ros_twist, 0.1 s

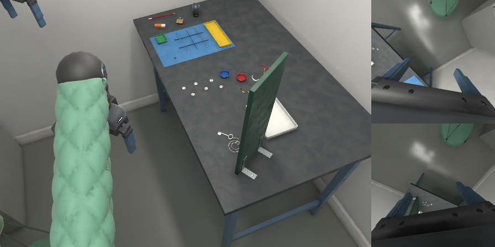R 418 -486 479, 0 0 -100, 0 100 0, 110. L 640 -35 551, 0 0 -100, 0 100 0, 110. Camera 162 -852 1063, 51 31 -80, 46 -89 -5

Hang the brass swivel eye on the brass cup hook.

right_twist: {linear: {x: 0.045, y: -0.016, z: 0.007}, angular: {x: -0.10, y: 0.02, z: 0.18}}
right_gripper: {position: 0.070}
left_twist: {linear: {x: 0.000, y: 0.000, z: 0.000}, angular: {x: 0.00, y: 0.00, z: 0.00}}
left_gripper: {position: 0.110}
